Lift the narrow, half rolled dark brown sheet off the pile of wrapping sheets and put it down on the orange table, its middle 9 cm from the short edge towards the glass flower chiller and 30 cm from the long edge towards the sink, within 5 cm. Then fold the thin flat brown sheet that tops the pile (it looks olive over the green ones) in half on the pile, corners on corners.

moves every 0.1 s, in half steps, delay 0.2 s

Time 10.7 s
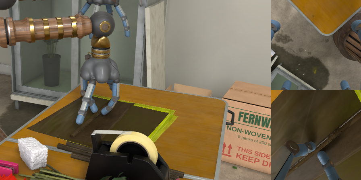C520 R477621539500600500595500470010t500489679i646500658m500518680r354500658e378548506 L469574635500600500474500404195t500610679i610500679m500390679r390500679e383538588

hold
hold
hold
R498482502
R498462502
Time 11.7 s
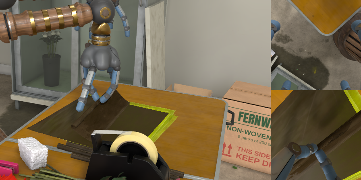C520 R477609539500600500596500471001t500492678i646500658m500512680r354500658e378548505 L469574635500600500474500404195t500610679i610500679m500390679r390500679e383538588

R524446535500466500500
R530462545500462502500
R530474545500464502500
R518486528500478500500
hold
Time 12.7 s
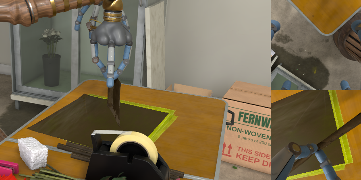C520 R485593550500600500600500507001t500492678i646500658m500512680r354500658e393538502 L469574635500600500474500404195t500610679i610500679m500390679r390500679e383539588

hold
hold
hold
R511498523500484500500
R526498545500468500500
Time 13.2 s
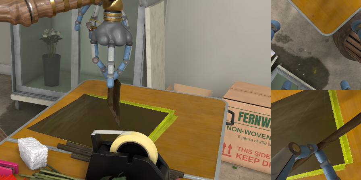C520 R485594550500600500600500506001t500492678i646500658m500512680r354500658e393538502 L469574635500600500474500404195t500610679i610500679m500390679r390500679e383539588

R535498558498462500500
R536498562500462498500e559460523
R536498566502464498500
R538496564500464500500
R538496564500462500500
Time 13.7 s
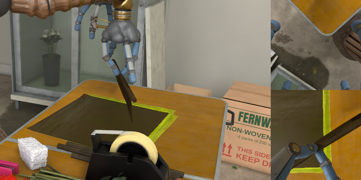C520 R493594563500600500593500536001t500492678i646500658m500512680r354500658e404531506 L469574635500600500474500404195t500610679i610500679m500390679r390500679e383538588

R538496564502462498500
R536500564502464498500
R538500562500464498500
R538502562500464498500
R538506562502464498500
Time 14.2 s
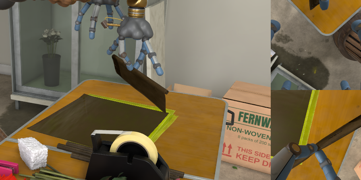C520 R504594581499600499575501566001t500492678i646500658m499512679r354500658e418520518 L469574635500600500474500404195t500610679i610500679m500390679r390500679e383538588

R535514558502462498500
R532526548502462498500
R519544520500464498500
R503560490500464498500
R493566473502470498500
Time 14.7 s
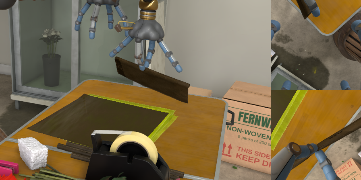C520 R514599596500600500546500589001t500492678i646500658m499512679r354500658e428510538 L469575635500600500474500404195t500610679i610500679m500390679r390500679e383538588

R488564469502478498500e492514499
R491556473500488498500e495510505
R493546479e495508511
R492536485
R492526487
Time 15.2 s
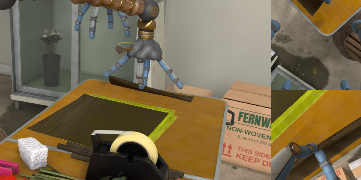C520 R513616590500600500526500597001t500492678i646500658m499512679r354500658e427512541 L469575635500600500474500404195t500610679i610500679m500390679r390500679e383538588

R495514493
R496502497
hold
hold
hold
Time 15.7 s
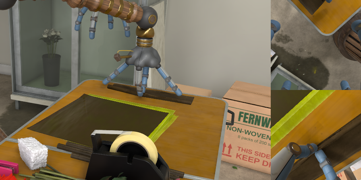C520 R513621588500600500527500596001t500491678i646500658m499512679r354500658e426514542 L469574635500600500474500404195t500610679i610500679m500390679r390500679e383539588

hold
hold
R496496498
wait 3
Rt500492501m501505499
Rt500486501m501510499
Rt500485500m501512499
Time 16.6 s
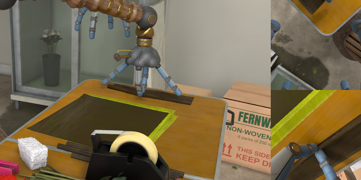C520 R513621587500600499527500596001t500491678i646500658m499512679r354500658e426514541 L469574635500600500474500404195t500610679i610500679m500390679r390500679e383539588

Rt500494500m500506501
Rt500501500m500501501
hold
hold
hold
